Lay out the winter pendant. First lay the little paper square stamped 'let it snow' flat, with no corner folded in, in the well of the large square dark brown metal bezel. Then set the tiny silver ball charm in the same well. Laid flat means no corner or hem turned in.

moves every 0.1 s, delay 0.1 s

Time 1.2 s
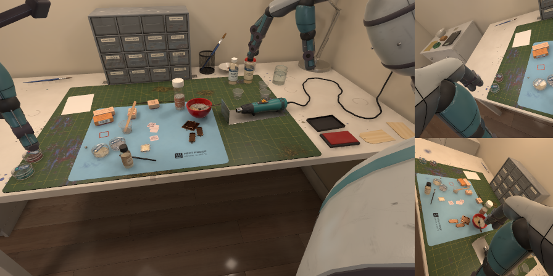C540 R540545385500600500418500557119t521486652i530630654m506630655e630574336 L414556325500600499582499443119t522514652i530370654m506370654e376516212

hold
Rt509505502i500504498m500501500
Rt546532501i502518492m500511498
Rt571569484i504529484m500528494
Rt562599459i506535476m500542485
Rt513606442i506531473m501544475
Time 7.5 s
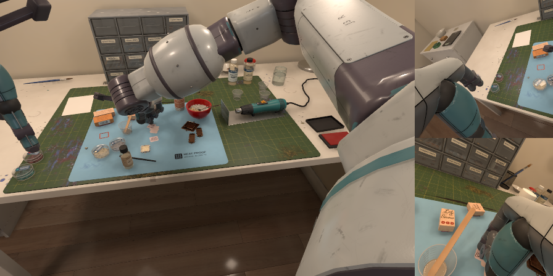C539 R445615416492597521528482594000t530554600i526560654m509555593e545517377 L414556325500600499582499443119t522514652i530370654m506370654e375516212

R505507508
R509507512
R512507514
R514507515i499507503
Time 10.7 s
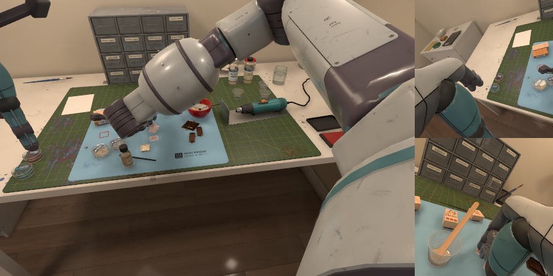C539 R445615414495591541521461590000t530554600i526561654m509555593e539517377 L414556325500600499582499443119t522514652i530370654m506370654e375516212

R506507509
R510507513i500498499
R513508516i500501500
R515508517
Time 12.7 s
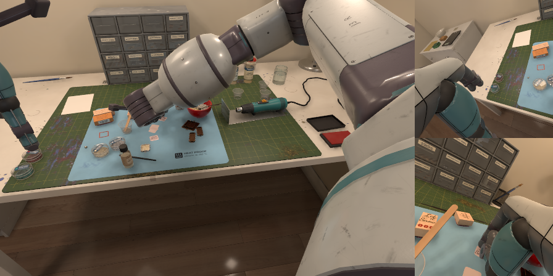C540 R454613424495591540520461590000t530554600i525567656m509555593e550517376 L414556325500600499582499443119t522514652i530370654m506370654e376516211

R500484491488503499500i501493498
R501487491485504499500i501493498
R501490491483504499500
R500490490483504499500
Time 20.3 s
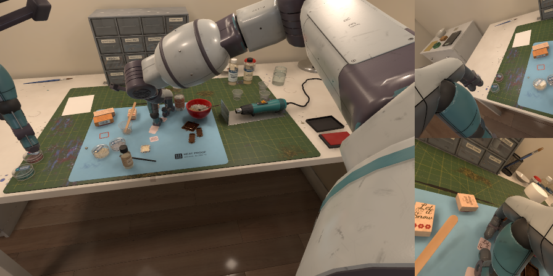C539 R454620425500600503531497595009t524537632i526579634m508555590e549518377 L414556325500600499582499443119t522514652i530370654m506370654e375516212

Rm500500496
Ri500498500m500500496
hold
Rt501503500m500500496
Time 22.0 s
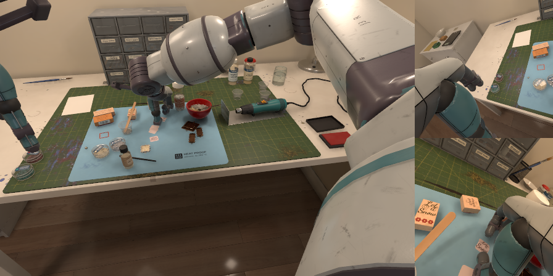C540 R455617425501600502514498599018t524531634i525585635m508554592e554517377 L414557325500600499582499443119t522514652i530370654m506370654e376516212

R501497502500451501500e552512493
R501499502500455501500
R500499501499460501500
R499498501499464502500
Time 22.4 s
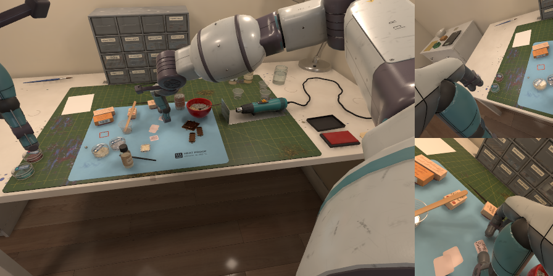C540 R455616425501600502451499587018t524531633i525585635m508555593e571519374 L414556325500600499582499443119t522514652i530370654m506370654e375516212

R500500501499469502500
R500500501499474502500
R499500501499476501500
R499501501499476501500
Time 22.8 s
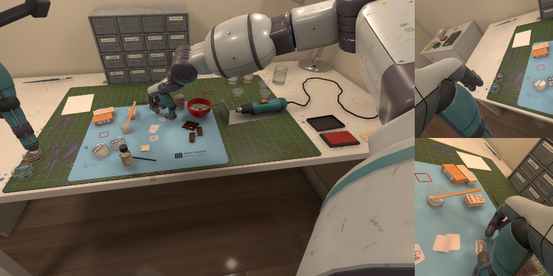C540 R454615425499600501419499559018t524531633i525585635m508555593e577520373 L414556325500600499582499443119t522514652i530370654m506370654e375516212

R499501501500476501500
R500502501500477501500e500514502
R500501501499484501500
hold
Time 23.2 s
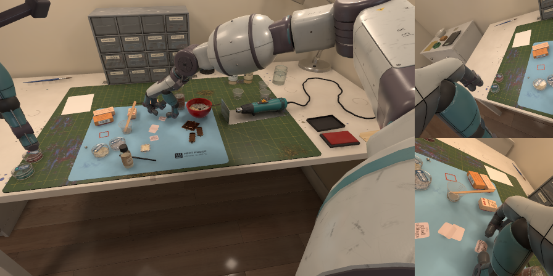C540 R454616426499600501404498529018t524531633i525585635m508555593e577523374 L414556325500600499582499443119t522514652i530370654m506370654e376516212

hold
R500499500500500500500
hold
R500502501
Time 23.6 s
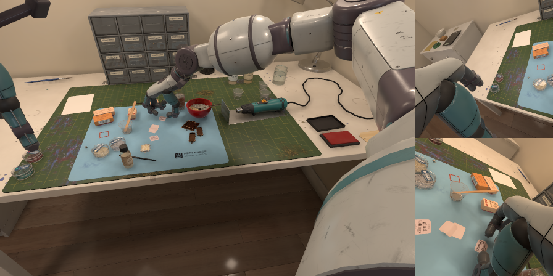C539 R454616426498600501404498526018t524531633i525585635m508555593e577525374 L414556325500600499582499443119t522514652i530370654m506370654e376516212

R499506501500501501500
R498507500500502501500
R499507500
R500505500
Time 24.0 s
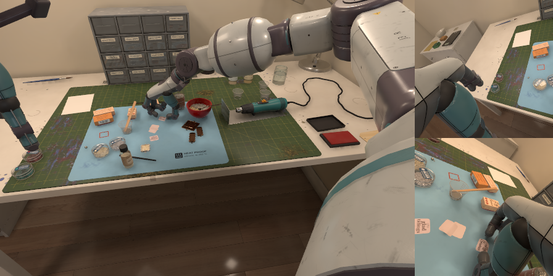C540 R454618426498600501404497528018t524531633i525585635m508555593e577525374 L414556325500600499582499443119t522514652i530370654m506370654e376516212

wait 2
Rt500502500i500498500
R500501500t500505500i501495500
hold
Ri500496500
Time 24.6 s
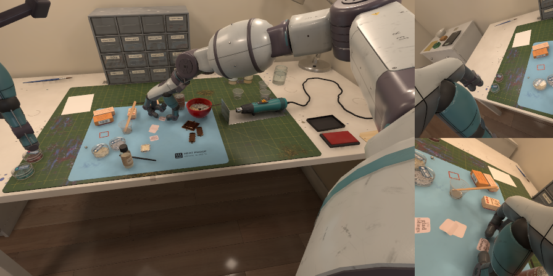C540 R454619426497600501404497528015t524533633i526583635m508555593e576525374 L414556325500600499582499443119t522514652i530370654m506370654e376516212

hold
Rt500502500
Rt500498500
Rt500499500i500498500m500500498
Rm500499496
Rt500501500i500498500
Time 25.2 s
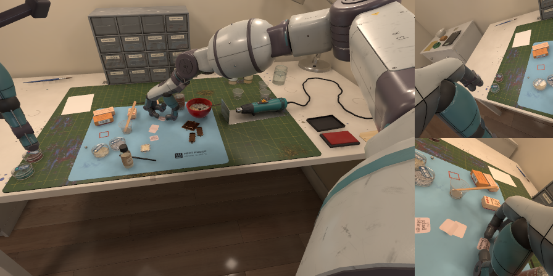C540 R454619426497600501404497528011t524535633i526579635m508555592e576525374 L414556325500600499582499443119t522514652i530370654m506370654e376516212

Ri500498500m500500496
Rm500500497
Rt500502500i500498500m500500497
Rm500500498
Ri500498500
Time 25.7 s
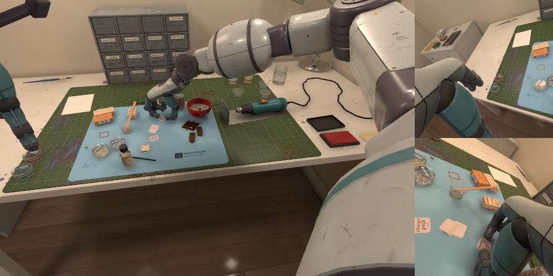C540 R454619426497600501404497528009t524536633i526577635m509554586e576525374 L414556325500600499582499443119t522514652i530370654m506370654e376516212

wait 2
Rm500500501
Rm500500502
hold
Rm500500502
Rm500500502
R500500500m500500502
R500499500m500500502
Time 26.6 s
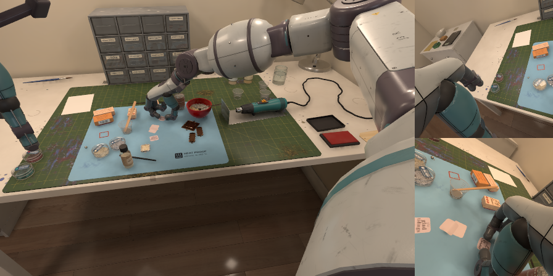C540 R454619426498600501404497528007t524537633i526576635m509554589e576525374 L414556325500600499582499443119t522514652i530370654m506370654e376516212

R500498500
R500496500t500501500
R500495500
R499494500m500500501
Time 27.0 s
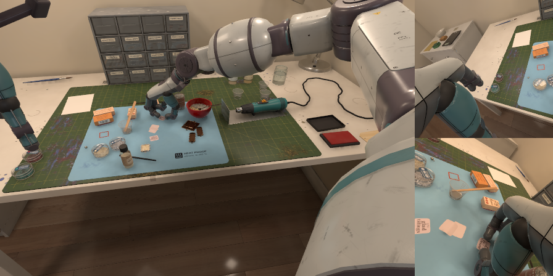C540 R454618426498600501404497528007t524537633i526576635m509554590e577525374 L414556325500600499582499443119t522514652i530370654m506370654e376516212

hold
hold
hold
R500499500
R500496500
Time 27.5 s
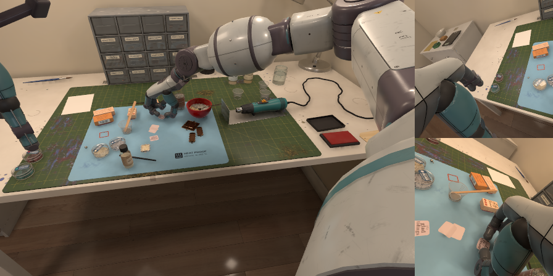C540 R454617426498600501404497528006t524538633i526576635m509554591e577524374 L414556325500600499582499443119t522514652i530370654m506370654e376516212

R501490500
R503484499501500500500
R512479494504501499500e521502494
R524478489507502497500
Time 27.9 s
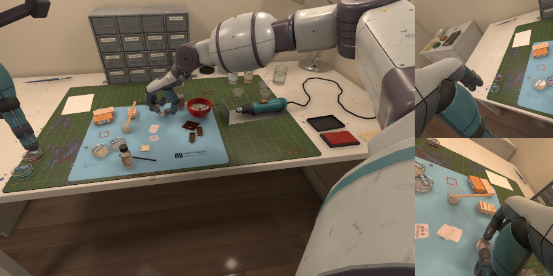C540 R455612425498600502404497528006t524538633i526576635m509554591e579524373 L414556325500600499582499443119t522514652i530370654m506370654e376516212

R537483485511502495500
R542489482513502495500
R541495481513502495500
R537499483511502495500
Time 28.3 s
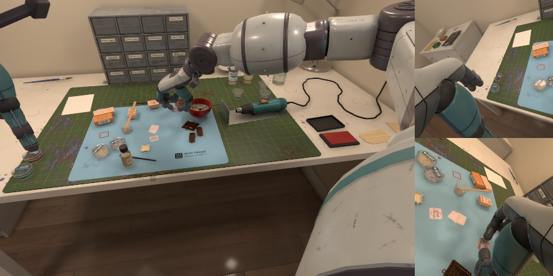C539 R470605420503598518405497531006t524538633i526576635m509554591e596529367 L414556325500600499582499443119t522514652i530370654m506370654e375516212

R528501488509502496500
R520501492506501497500
R510501496
hold
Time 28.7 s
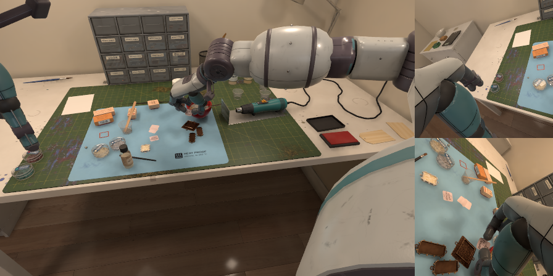C540 R481605416508595530405497532006t524538633i526576635m509554591e610538360 L414556325500600499582499443119t522514652i530370654m506370654e375516212

R500501500500500499500
hold
hold
R499509499500501500500
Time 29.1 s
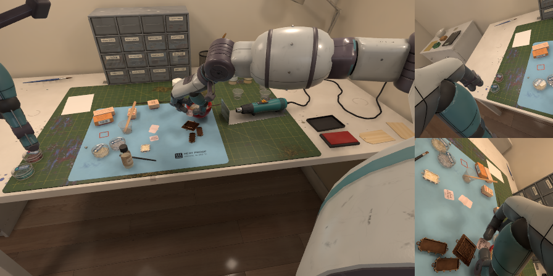C540 R482605416508595530405498532006t524538633i526576635m509554591e611539360 L414556325500600499582499443119t522514652i530370654m506370654e376516212

R497517498
R497521498
R498518498
R499513499
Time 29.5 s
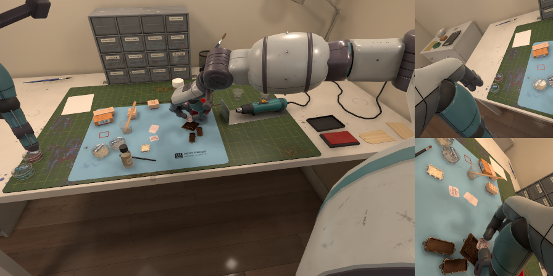C540 R481612415509595530406498533006t524538633i526576635m509554591e609538361 L414556325500600499582499443119t522514652i530370654m506370654e376516212

R500508500500501500500
R500506500
R500505500500500500500
R500503500
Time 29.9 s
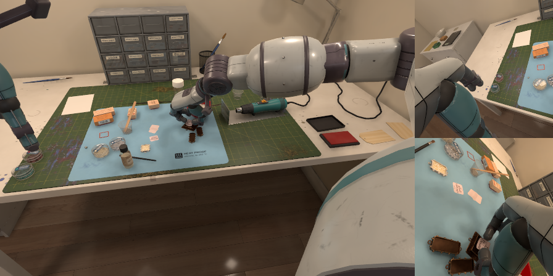C540 R481615415509595530406498534006t524538633i526576635m509554591e608537361 L414556325500600499582499443119t522514652i530370654m506370654e376516212

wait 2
R500500500
Rt500499500i500502500
Rt500497500i499505500m500501501
Rt500495500i499507500m500501502
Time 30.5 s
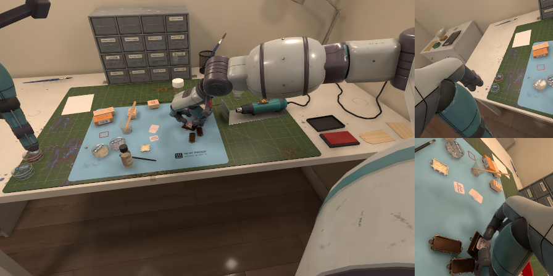C540 R481616415509595530406498534007t524537633i526577635m509554591e608537361 L414556325500600499582499443119t522514652i530370654m506370654e376516212

Ri499506500
Rm500500501
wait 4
R500499500
R500494500
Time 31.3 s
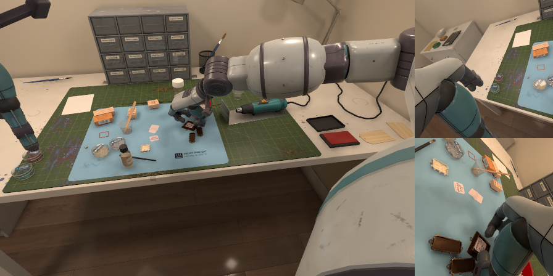C540 R481616415509595530406498534016t524533633i525584635m509555593e608537361 L414556325500600499582499443119t522514652i530370654m506370654e376516212

R500488500
R500482499
R500479499
R500481500
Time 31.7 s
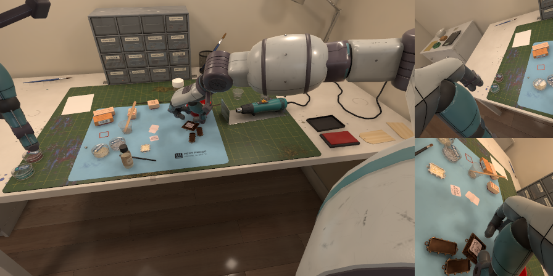C540 R481611415509595530406498534016t524533633i525584635m509555593e609538361 L414556325500600499582499443119t522514652i530370654m506370654e376516212

R500486500
R500492501
hold
hold
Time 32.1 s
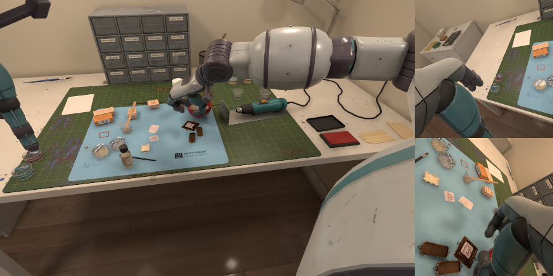C540 R481605415509595530406498534016t524533633i525584635m509555593e610538360 L414556325500600499582499443119t522514652i530370654m506370654e376516212

hold
R494495498499498500500t500503500i500497500
R486489495498496500500t500502499i500498499
R477481493498493500500t501509497i502492497m500500497
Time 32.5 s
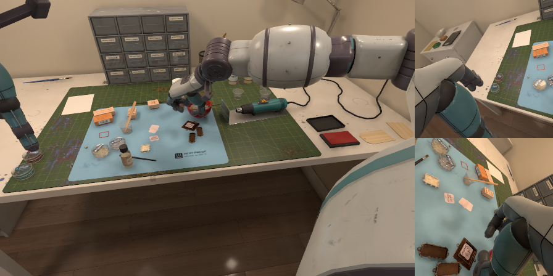C540 R479604415508595529405498532014t524534633i526582635m509555593e609538360 L414556325500600499582499443119t522514652i530370654m506370654e375516212

R470476490497491500500t500501500i500498500m500499500
R462474488496488499500t500503499i500496499m500500499
R457476486495486499500t501509497i502490497m500500497e465474517
R453482485494485500500t500499501i500502501m500500501
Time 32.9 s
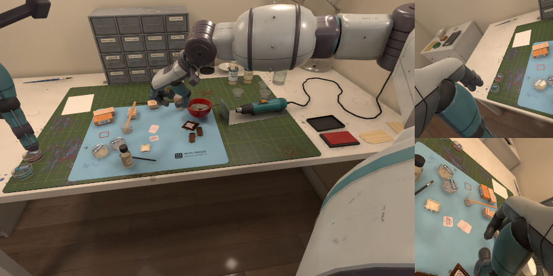C540 R465594410505596526402501518007t524538632i526578634m509554592e600529365 L414556325500600499582499443119t522514652i530370654m506370654e375516212

R451489484494484500500
R449493485494483500500i498507503m500500503
R449497484494483500500
R449500484494484500500
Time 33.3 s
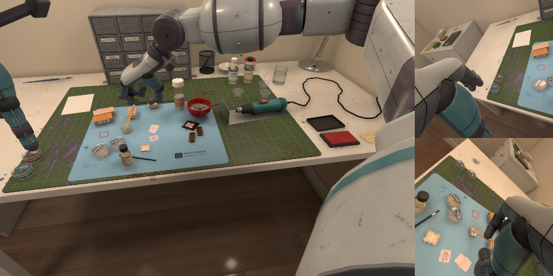C540 R445589402501598518400502494009t524537633i526580635m509554593e582518372 L414556325500600499582499443119t522514652i530370654m506370654e376516212

R449502484494484500500
R449505484493484500500e446502509
R450509484493484500500
R452516485494484500500
